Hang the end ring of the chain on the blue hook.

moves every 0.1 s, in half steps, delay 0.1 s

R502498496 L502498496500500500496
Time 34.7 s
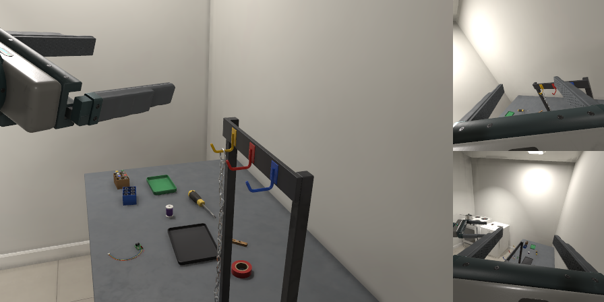C522 R582482342440507580580500560128e645552320 L468524371550507586581531451128e450598285

L504502504
L510508516497502501490
L519520538493506505500
L526534564486510511488
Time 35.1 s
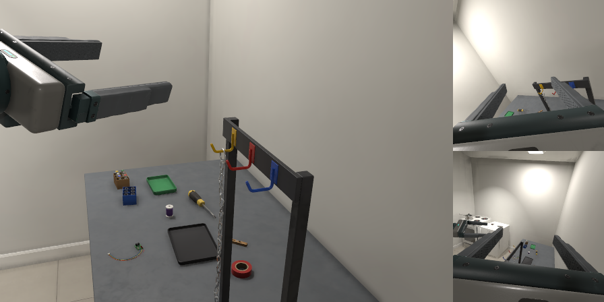C522 R582482342440507580580500560128e645552320 L469525373550508586581530450114e450598286

L533546586477514515500
L536554598471518517488
L536552598468520520500
L532550592465520521488
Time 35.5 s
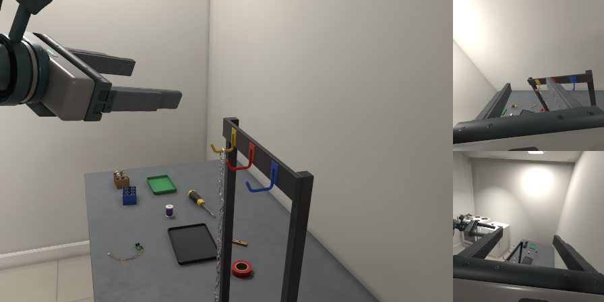C522 R582482343440507580580500560128e645552320 L474533387556522580574530439090e446591289

L529548584464520522500
L528546579464522522489e459382555
L527546572464520522500
R503498495 L524542564467520521500
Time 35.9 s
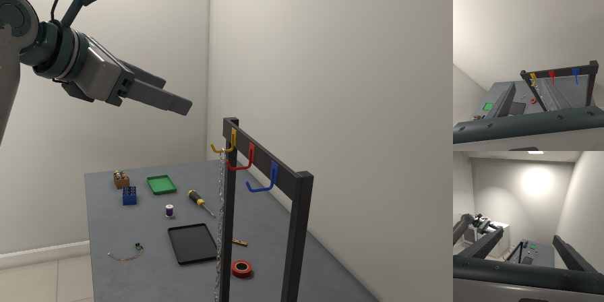C522 R581482342440507580580500560128e645552320 L479541402562544565562524425067e438574297

L520540553468518520489
L518538545471516517500
L515536537474514516500e514424561
L517536533476514517500e530446569
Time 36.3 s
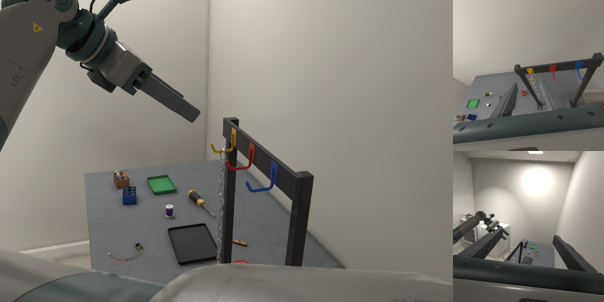C522 R582482343440507580580500560128e645551320 L483548411563561549551516415056e436556306

L521540530473516518500e550462583
L527542527471518517500
L529540522474516516500
L529532514478514513500
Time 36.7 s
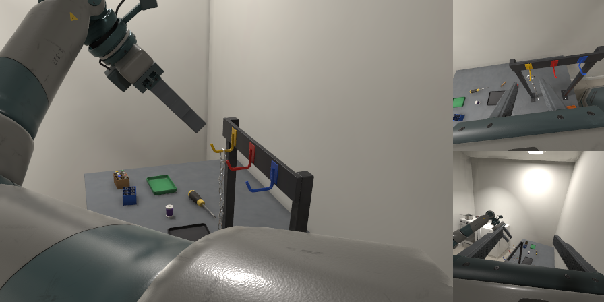C522 R581482342440507580580500560128e645551320 L486555417561572533542506409056e442549319

L522524505485510512500
L514514498489506508500
hold
hold
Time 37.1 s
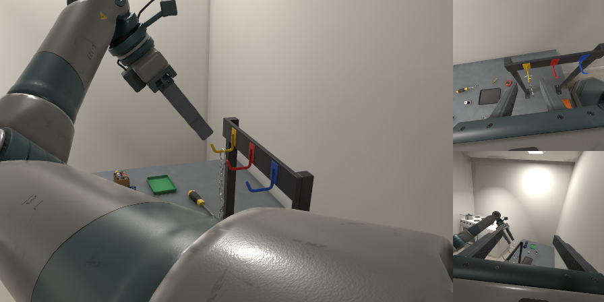C522 R582482343440507580580500560128e645551320 L489559418558578523536500407056e449547327

hold
hold
hold
hold
hold
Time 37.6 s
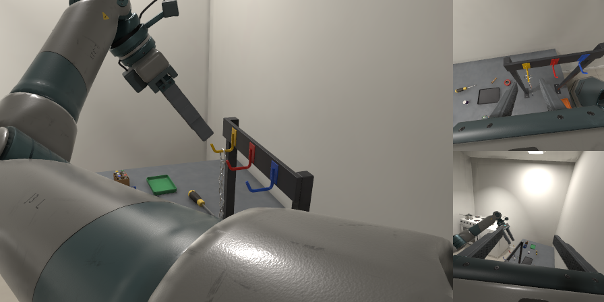C522 R582482342440507580580500560128e645551320 L489560419558579522536500407056e450547328

L502494492
hold
L502494492
hold
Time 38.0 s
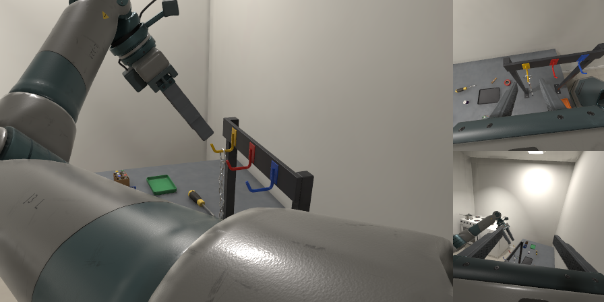C522 R582482342440507580580500560128e645551320 L489559418558579522536500407056e450547328

hold
hold
L509508500
L519520503500500500497
L530536508
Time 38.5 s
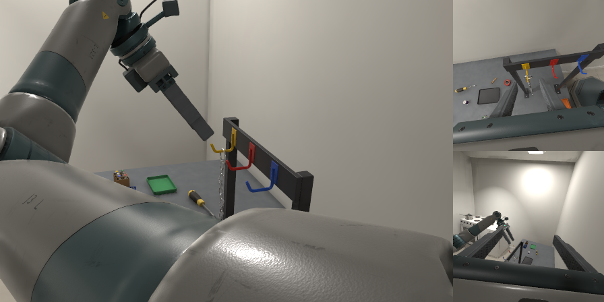C522 R582482342440507580580500560128e645551320 L490560418558579522536500407056e450547328

L538548513
L544554515502500501500
L544554515502500501497
L539548511
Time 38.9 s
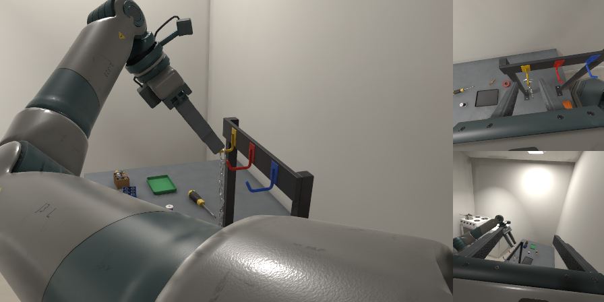C522 R582482342440507580580500560128e645551320 L496568421557579522536500407050e451551329

L531538509500500500497
L522528505
L517518502500500500497
hold
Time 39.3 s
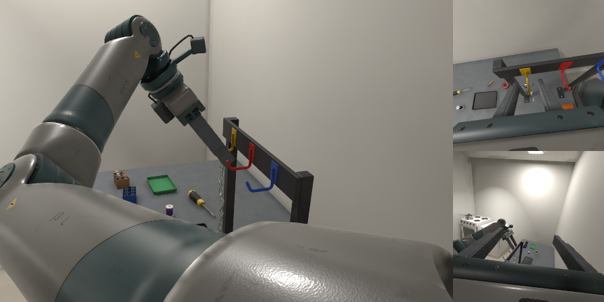C522 R582482342440507580580500560128e645551320 L500574423557579522536500407044e454554329

L505502498502500501496
hold
L502498496500500500497
hold
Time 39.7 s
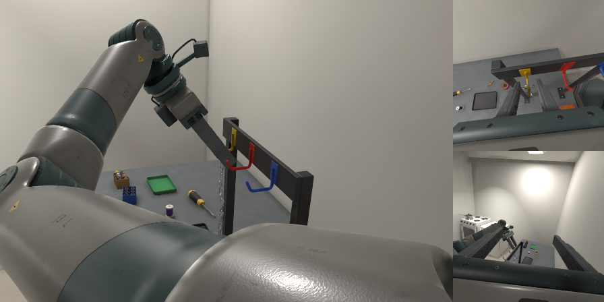C522 R582482342440507580580500560128e645551320 L501575423557579522536500407037e454555329

L502498496500500500497
hold
L502496496500500500497
hold
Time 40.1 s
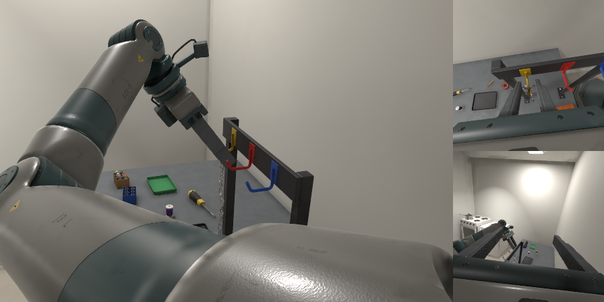C522 R582482342440507580580500560128e645551320 L501576423557579522536500407031e454555329

L503496495500500500497
hold
L502496496502500501497
L502496496500500500497
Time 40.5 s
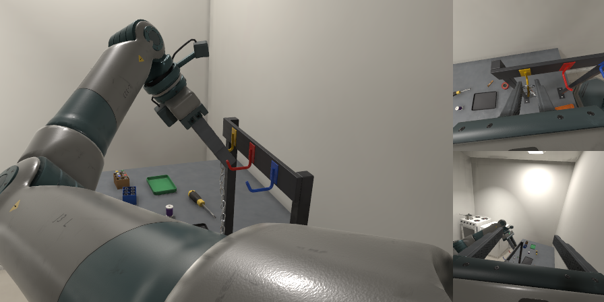C522 R582482342440507580580500560128e645551320 L501575423557579522536500407030e454555330

L502496496500500500497
L502498496500500500497
L502498496500500500497
L502496496500500500497
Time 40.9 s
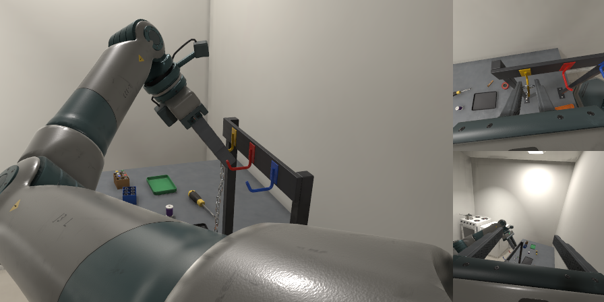C522 R582482342440507580580500560128e645551320 L501575423557579522536500407030e454555330

L502496496500500500497
L502496496502500501497
L502496496502500501497
L500496496500500500497
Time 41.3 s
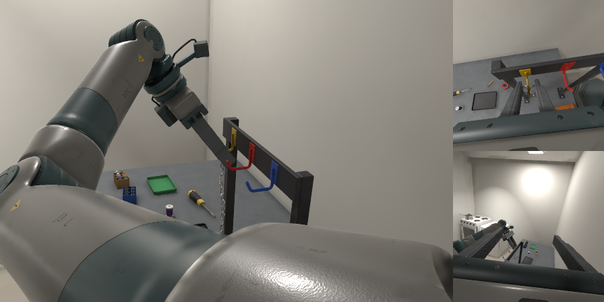C522 R582482342440507580580500560128e645551320 L501575423557579522536500407030e454555330

L500496496500500500497
L502496496500500500497
L500494496499500502497
L498486495499500506497
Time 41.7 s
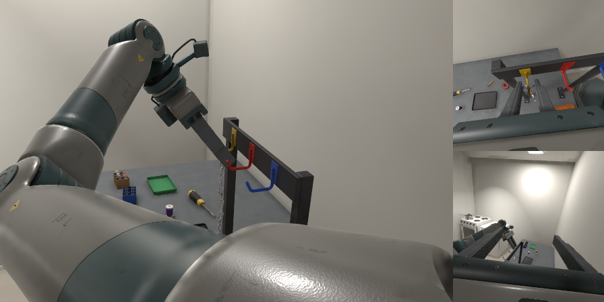C522 R582482342440507580580500560128e645551320 L501575423557579522536500407030e454555330

L493482492496500512497
L487480489494500517500
L481482488492500521497
L476480486491500522500
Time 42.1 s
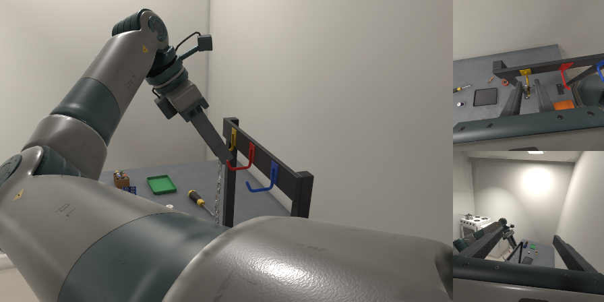C522 R582482342440507580580500560128e645551320 L499573422552583520536500407030e455553331

L472478484493500519500
L471474483
L467476477499498506497
L470476467
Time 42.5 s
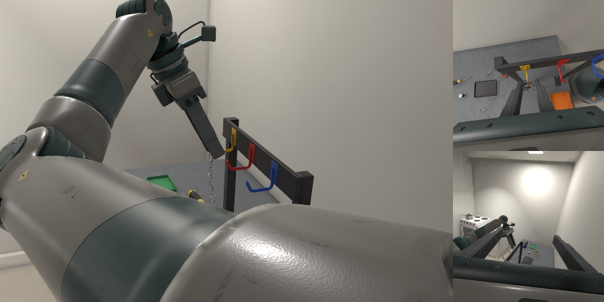C522 R582482343440507580580500560128e645551320 L495570421544588517536500407030e455548333

L477482448500500500500
L489488429500500500497
L503494414500502500497
L514494406e446508437
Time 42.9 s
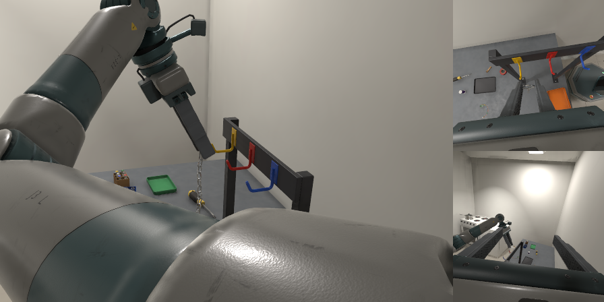C522 R581482342440507580580500560128e645551320 L491568413543588518537501407030e449547327

L523496402
L531496403
L537498404
L545498406
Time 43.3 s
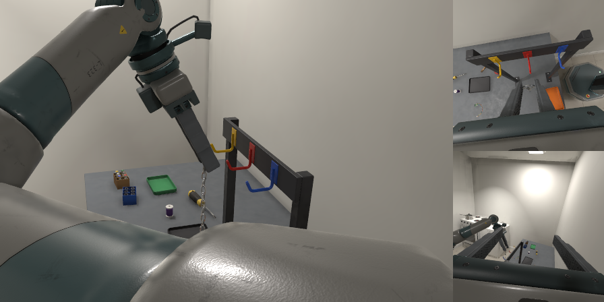C522 R582482342440507580580500560128e645551320 L494568398543589518536502407030e440547316

L548498410
L552496414496500498497
L549496429
L544498448
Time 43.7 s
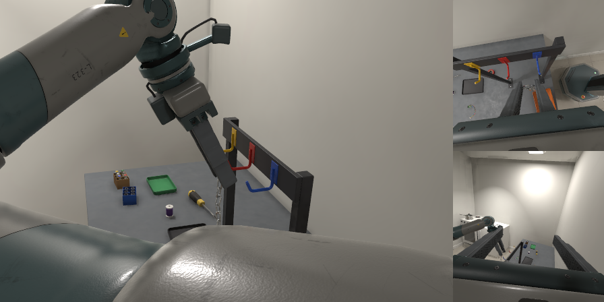C522 R581482342440507580580500560128e645551320 L502568384543589517536501407030e433543307

L532498467499500497497
L520498483501502498497
L509496491
hold
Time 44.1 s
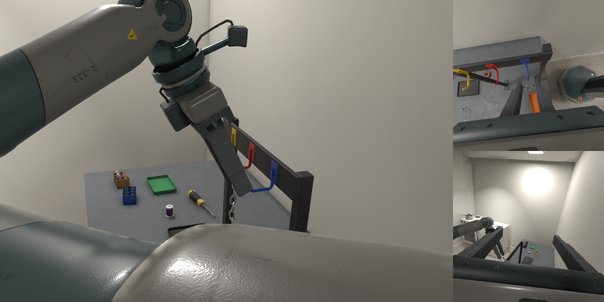C522 R582482343440507580580500560128e645551320 L506568380543588517536500407030e431541305

L501496494500500500500
hold
L502498496
hold
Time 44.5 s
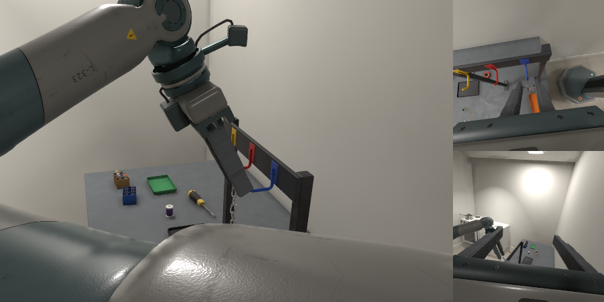C522 R581482342440507580580500560128e645551320 L506568379544588517536500407030e431541304

hold
hold
hold
hold
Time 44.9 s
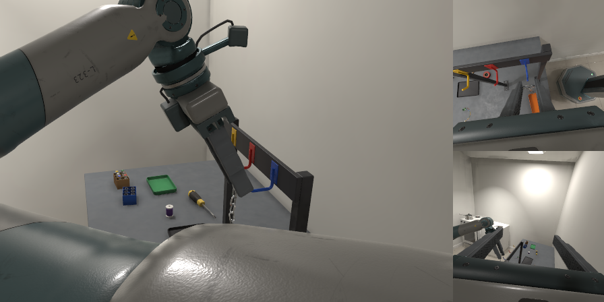C522 R582482342440507580580500560128e645551320 L506568380544588517536500407030e431541305

hold
hold
hold
hold
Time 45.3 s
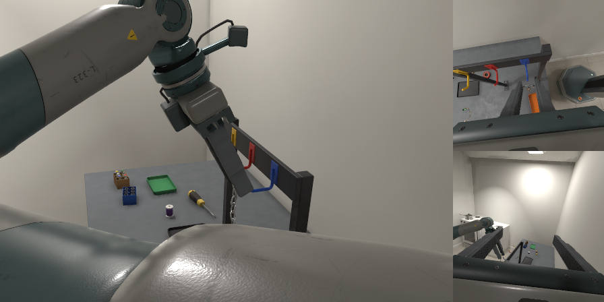C522 R582482342440507580580500560128e645551320 L506568380544588517536500407030e431541305

hold
hold
hold
hold
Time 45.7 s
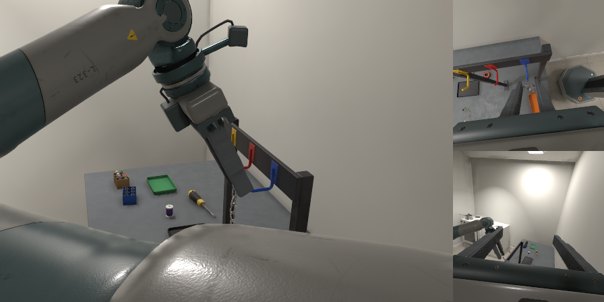C522 R582482342440507580580500560128e645551320 L506568380544588517536500407030e431541305

hold
hold
hold
hold
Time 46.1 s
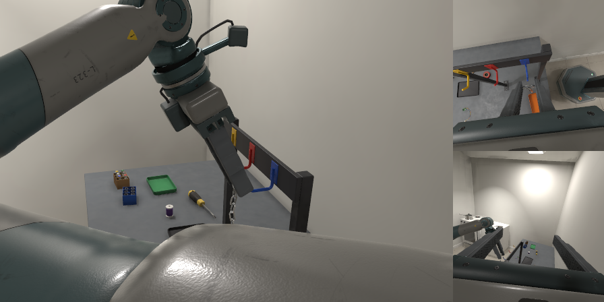C522 R582482342440507580580500560128e645551320 L506568380544588517536500407030e431541305

hold
hold
hold
hold
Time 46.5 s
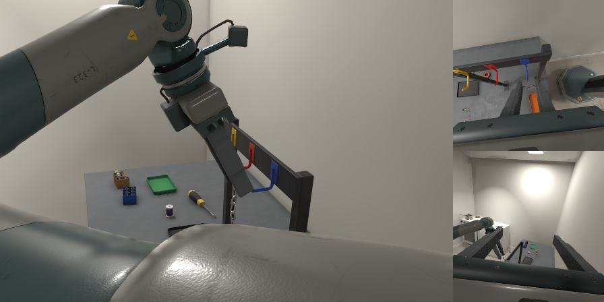C522 R582482342440507580580500560128e645551320 L506568380544588517536500407030e431541305

hold
hold
hold
hold
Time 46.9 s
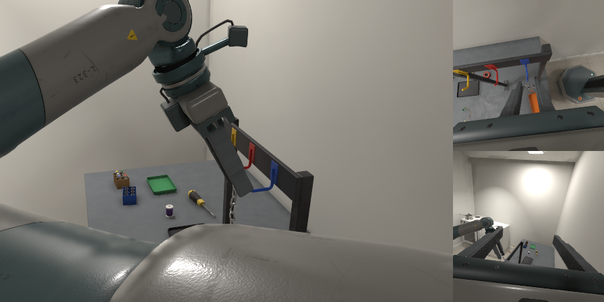C522 R582482342440507580580500560128e645551320 L506568380544588517536500407030e431541305

hold
hold
hold
hold
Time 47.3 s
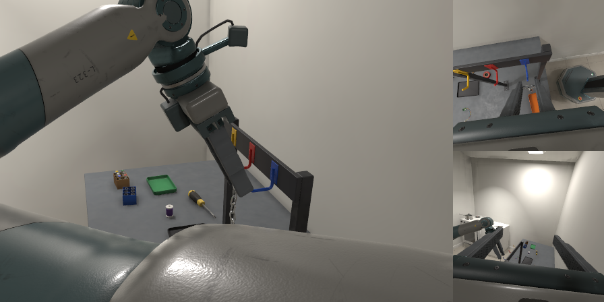C522 R582482342440507580580500560128e645551320 L506568380544588517536500407030e431541305

hold
L502498496
L509502500
L519508503500498500500
L528516507
L534518508501500498500
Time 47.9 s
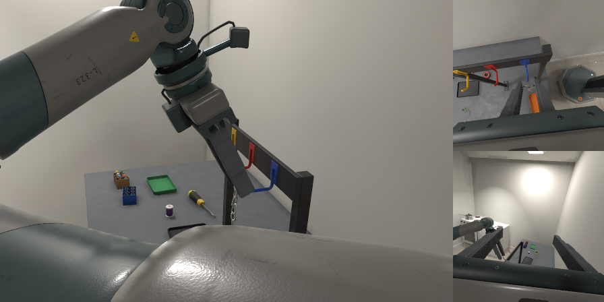C522 R581482342440507580580500560128e645551320 L507569380543588517536500407030e432543306

L536520509504500493500
L534518508505500485500
L530516506508500479500
L526514506509500478500
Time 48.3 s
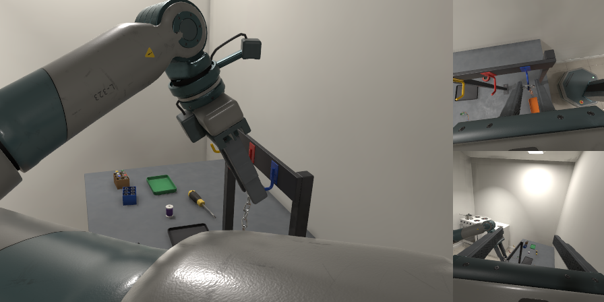C522 R582482343440507580580500560128e645551320 L513572382546587518536500407030e434546307

L521514504510500480500
L514512503507500486500
L509508500504500491500
hold
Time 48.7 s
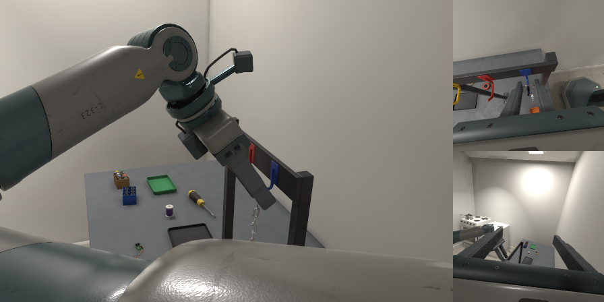C522 R581482342440507580580500560128e645551320 L516575383555580522536500407030e431547303

hold
hold
L502498496
hold
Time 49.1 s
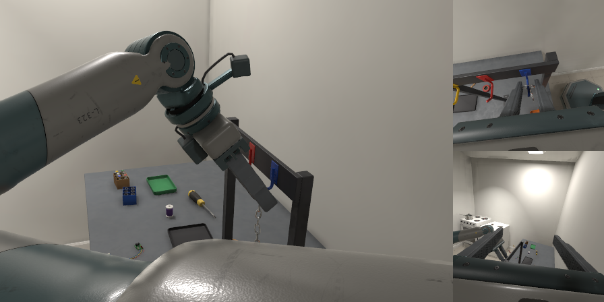C522 R582482342440507580580500560128e645551320 L516576384557579522536500407030e431546302

hold
hold
hold
hold
